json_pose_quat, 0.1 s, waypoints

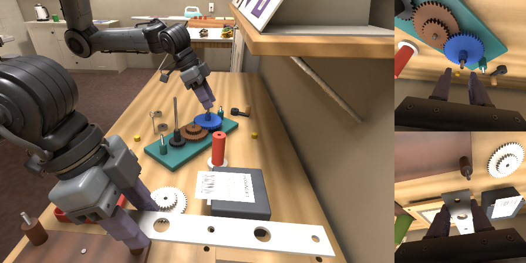R 326 -240 134, 42 0 -91, 0 100 0, 42. L 401 211 115, 49 -7 -87, 14 99 0, 36. Base. Camera 422 -420 409, -8 84 -54, 100 9 0
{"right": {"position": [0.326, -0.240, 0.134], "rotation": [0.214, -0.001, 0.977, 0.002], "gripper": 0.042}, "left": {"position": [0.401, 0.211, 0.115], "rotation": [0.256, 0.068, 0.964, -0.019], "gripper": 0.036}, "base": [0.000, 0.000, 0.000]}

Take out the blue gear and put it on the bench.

{"right": {"position": [0.327, -0.240, 0.134], "rotation": [0.217, -0.001, 0.976, 0.002], "gripper": 0.032}, "left": {"position": [0.401, 0.211, 0.075]}}
